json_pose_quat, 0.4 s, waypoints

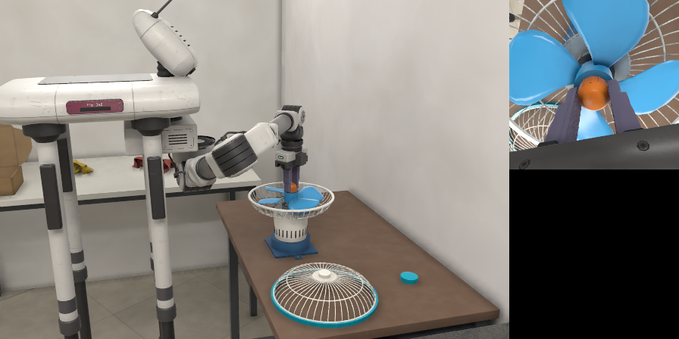R 534 -59 209, 0 0 -100, 81 59 0, 31. Base. Camera 56 -1466 710, 24 93 -29, 97 -25 -1
{"arm": {"position": [0.534, -0.059, 0.209], "rotation": [0.002, 0.453, 0.891, 0.000], "gripper": 0.031}, "base": [0.000, 0.000, 0.000]}

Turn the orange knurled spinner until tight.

{"arm": {"rotation": [0.001, 0.820, 0.573, -0.001], "gripper": 0.001}}
